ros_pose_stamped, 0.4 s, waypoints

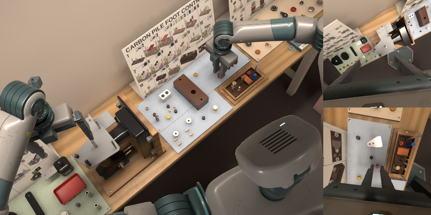R 608 -135 36, 0 0 -100, -94 -34 0, 25. L 361 451 400, 0 0 -100, 0 -100 0, 128. Base. Camera -54 238 1260, 44 -7 -90, -33 -94 -9
right_pose: {position: {x: 0.6084, y: -0.1346, z: 0.0362}, orientation: {x: 0.819, y: -0.574, z: -0.001, w: 0.001}}
right_gripper: {position: 0.0245}
left_pose: {position: {x: 0.3612, y: 0.4509, z: 0.4000}, orientation: {x: 1.000, y: 0.001, z: -0.001, w: 0.001}}
left_gripper: {position: 0.1280}
base: {forward: 0.0000, left: 0.0000, turn_left: 0.000}

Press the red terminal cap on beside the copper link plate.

right_pose: {position: {x: 0.6081, y: -0.1344, z: 0.0233}, orientation: {x: 0.819, y: -0.574, z: -0.001, w: 0.001}}
left_pose: {position: {x: 0.3613, y: 0.4509, z: 0.4000}, orientation: {x: 1.000, y: 0.001, z: -0.001, w: 0.000}}
base: {forward: -0.0001, left: 0.0000, turn_left: 0.000}
